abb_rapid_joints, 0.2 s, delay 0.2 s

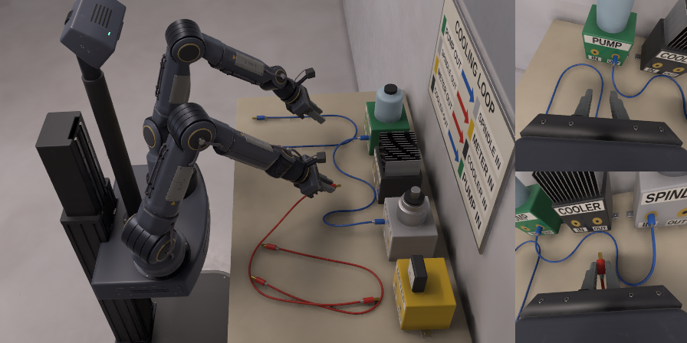R joints -50 42 -27 107 -84 6 -75, 544 32 96, 65 24 -72, 15 -97 -18, 14. L joints -48 29 -68 113 -129 -14 -52, 534 300 136, 64 9 -76, 13 -99 0, 32. Torso joints 487. Base. Camera 415 -1143 1386, -4 69 -72, 100 0 -6
T_ROB_R: MoveAbsJ [-50.1,42.4,-26.8,106.6,-84.0,5.6,-75.0], vmax, fine, tool0;
T_ROB_R: g_MoveTo 14.3;
T_ROB_L: MoveAbsJ [-48.0,28.6,-68.5,113.1,-128.5,-14.0,-52.2], vmax, fine, tool0;
T_ROB_L: g_MoveTo 32.2;
Set_torso [487.5];
Set_base [0.0,0.0,0.0];

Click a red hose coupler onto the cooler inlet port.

T_ROB_R: MoveAbsJ [-46.1,55.3,-15.5,87.6,-67.3,19.0,-83.1], vmax, fine, tool0;
T_ROB_R: g_MoveTo 0.4;
T_ROB_L: MoveAbsJ [-48.2,28.6,-68.6,113.1,-128.6,-14.1,-52.1], vmax, fine, tool0;
Set_base [-0.1,0.0,0.0];
